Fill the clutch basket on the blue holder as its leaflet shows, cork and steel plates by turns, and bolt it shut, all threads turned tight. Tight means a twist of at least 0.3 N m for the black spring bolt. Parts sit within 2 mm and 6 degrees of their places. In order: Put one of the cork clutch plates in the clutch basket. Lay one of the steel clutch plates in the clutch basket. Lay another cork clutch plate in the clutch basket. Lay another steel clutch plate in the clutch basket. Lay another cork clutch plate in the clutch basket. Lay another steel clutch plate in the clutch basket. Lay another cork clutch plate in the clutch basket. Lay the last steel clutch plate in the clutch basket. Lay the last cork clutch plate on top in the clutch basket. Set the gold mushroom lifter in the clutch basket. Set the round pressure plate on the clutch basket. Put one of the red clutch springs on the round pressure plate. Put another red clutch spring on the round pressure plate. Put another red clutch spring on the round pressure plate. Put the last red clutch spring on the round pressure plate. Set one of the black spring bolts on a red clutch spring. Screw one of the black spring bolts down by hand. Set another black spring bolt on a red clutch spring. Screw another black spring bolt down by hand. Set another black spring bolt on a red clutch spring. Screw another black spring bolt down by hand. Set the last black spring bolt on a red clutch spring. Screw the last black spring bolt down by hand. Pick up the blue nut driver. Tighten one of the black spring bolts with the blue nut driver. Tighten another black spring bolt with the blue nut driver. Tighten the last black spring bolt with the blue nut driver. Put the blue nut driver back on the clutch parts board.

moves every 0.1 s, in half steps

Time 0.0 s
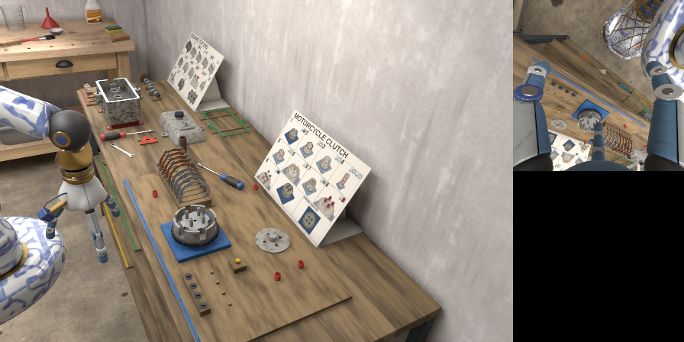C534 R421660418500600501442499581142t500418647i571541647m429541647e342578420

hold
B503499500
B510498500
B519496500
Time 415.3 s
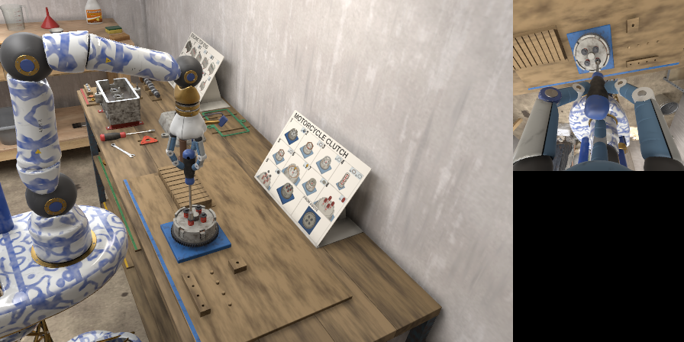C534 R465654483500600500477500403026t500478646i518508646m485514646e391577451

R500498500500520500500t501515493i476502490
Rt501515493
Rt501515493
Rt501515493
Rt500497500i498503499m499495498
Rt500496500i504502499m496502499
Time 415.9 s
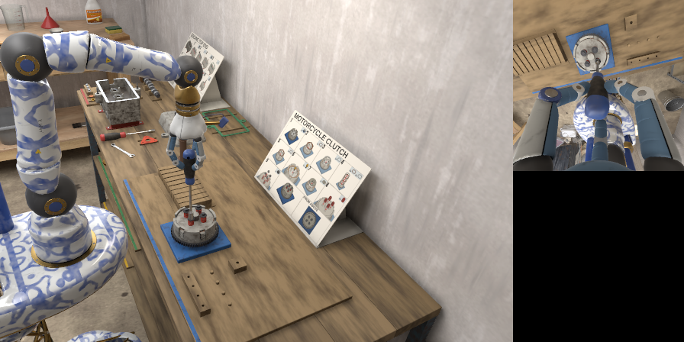C534 R465654483500600500472500404027t500477646i519507646m485515646e391577451

Rt500495500
Rt500498499i504502499m496503499
R500500500t500501499i504502500m496504500
R500500500500502500500t500502500i502502501m497500501
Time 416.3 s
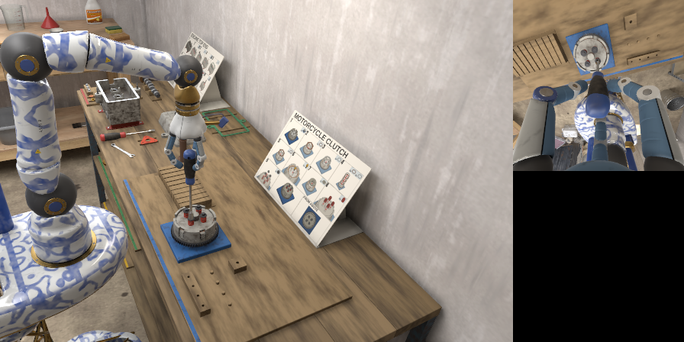C534 R465654483500600500471500404036t500473646i523510645m481517645e391577451

Ri500502502m497498502
Rm498496502
Ri499501501m499497501
Ri499501500
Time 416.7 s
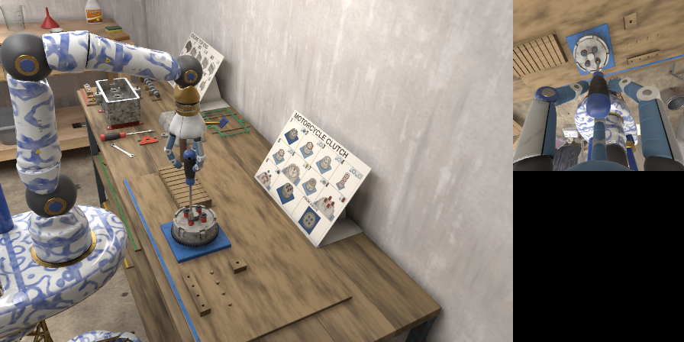C534 R465654483500600500470500405036t500475646i524512647m478515647e391577451

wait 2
Rm500499500
hold
Rt500504500i496498501m504497501
hold
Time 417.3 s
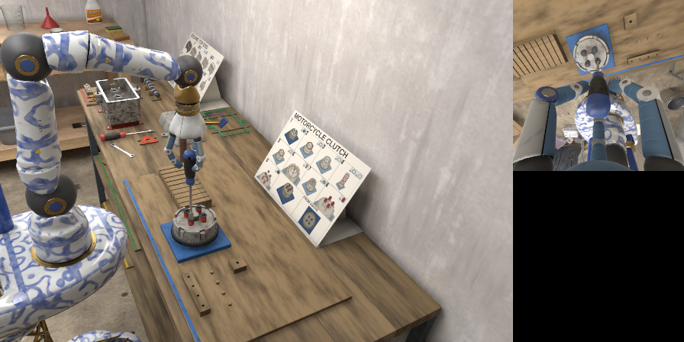C534 R465654483500600500470500405035t500476646i523513647m478513647e391577451

Ri496498501m504497501
Rt500502500i495497500m506496499
Rt500503501i496497501m506496499
Rt500504500i495497500m507496498
Rt500506499i494497499
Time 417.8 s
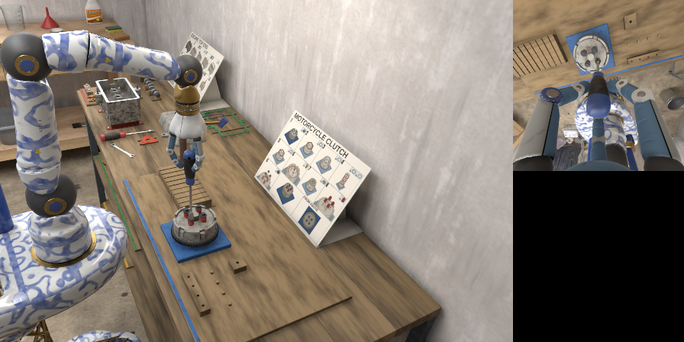C534 R465654483500600500470500405029t500478648i520511649m481510648e391577451

Rt500507498
Rt500507497
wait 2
R500494500
R500486500
R500476500
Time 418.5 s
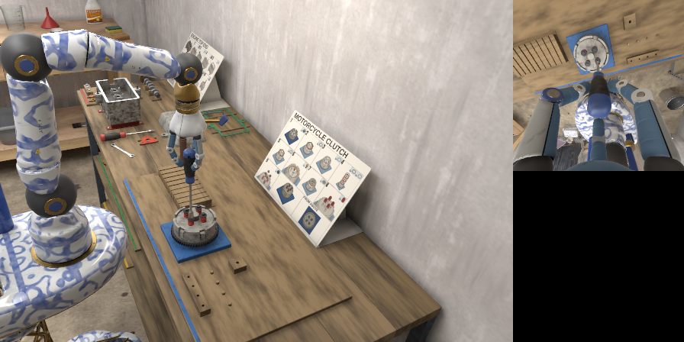C534 R465652483500600500470500405028t500479647i520512649m482511649e391577451

R502468500
R514464508
R526468513
R522482512
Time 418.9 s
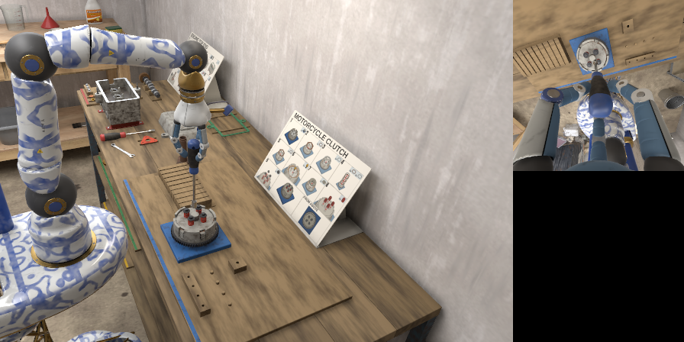C534 R468645485500600500470500405028t500479647i520512650m482511649e393577452

R509492504
hold
hold
R498500522502488499500
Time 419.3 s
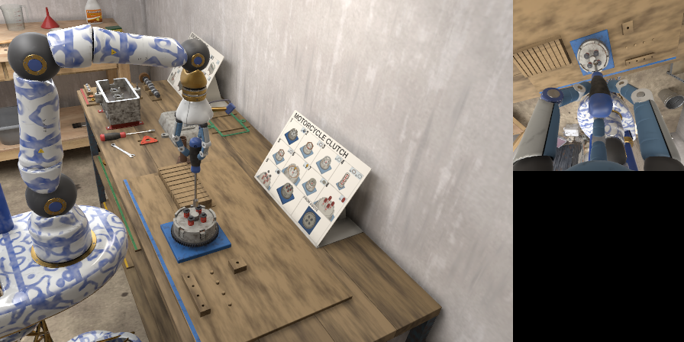C534 R469645485500600500471500404028t500479647i520512650m482511649e394577453

R497500543504474499500
R498500557506464500500
R499500562506462500500
R498502564506462500500
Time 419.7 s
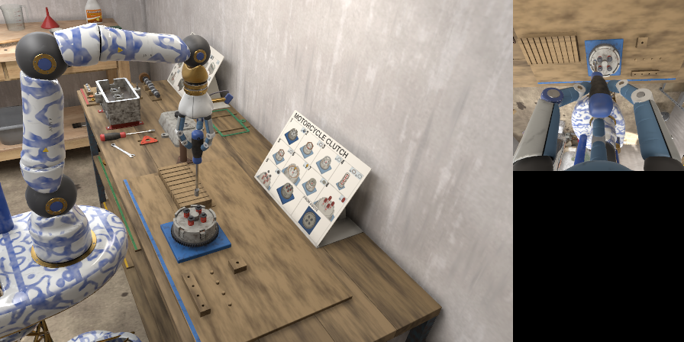C534 R468645497500600504496504400028t500479647i520512650m482511649e397578455

R498502565506462501500
R500502566508462502500
R502506565510462502500
R505510567512462503500
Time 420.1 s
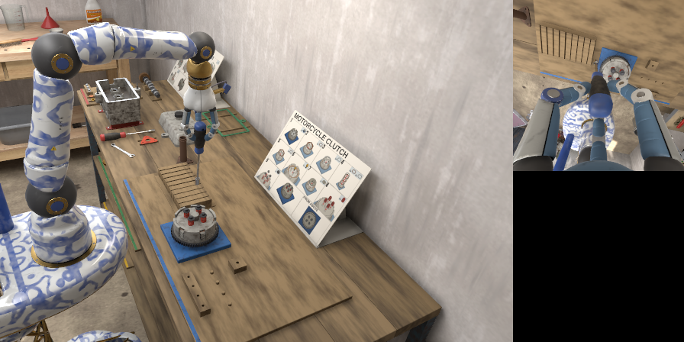C534 R468646511496600509524510403028t500479647i520512650m482511649e402579460

R509516570512462503500
R512522575513464505500e540518543
R515530578516466510500
R520536582518468511500
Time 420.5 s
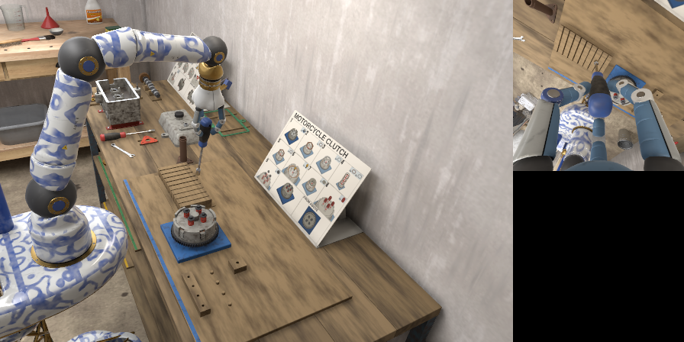C534 R470651526489598516545519413028t500479647i520512650m482511649e411583469

R524542583520470511500
R526546585519468513500
R527548588519468513500
R528552590521470514500
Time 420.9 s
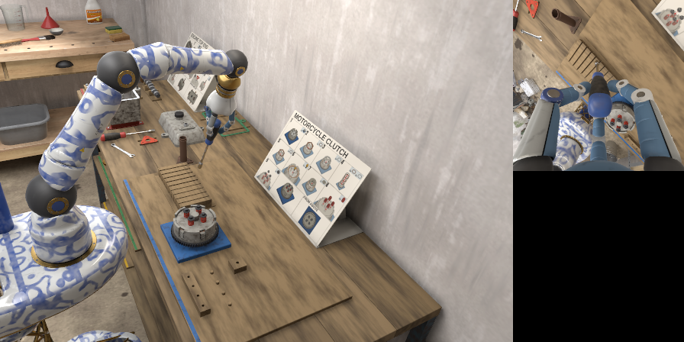C534 R476661547474593525563536431028t500479647i520512650m482511649e426593480

R527556588521474514500
R528570577520482518500
R528582569520488520500
R527590556520496520500
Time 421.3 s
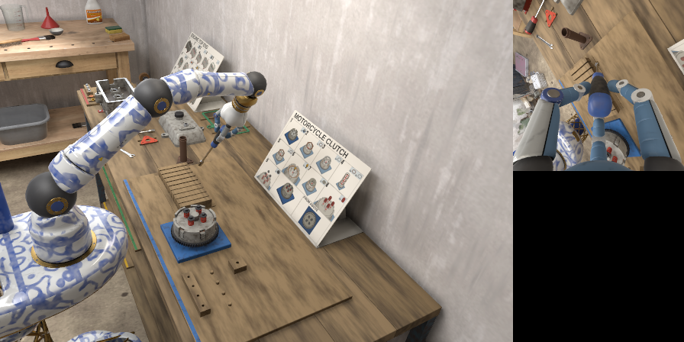C534 R481676563459585533565553446028t500479647i520512650m482511649e443612490

R521588545518500517500
R514568526513502512500
R510546511507502506500
R503520503
